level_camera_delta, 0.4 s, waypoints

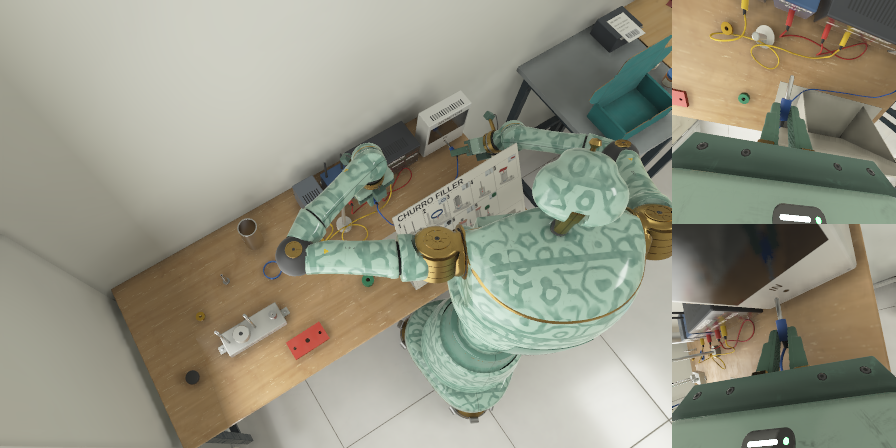R 309 1564 884, -68 71 16, 70 57 42, 12. L 34 1373 636, 7 100 -1, 82 -5 57, 12. Base. Camera 1624, -5 92 38, 100 5 0

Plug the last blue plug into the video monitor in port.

R497505498500500500488 L500500500500500500488 B500500500
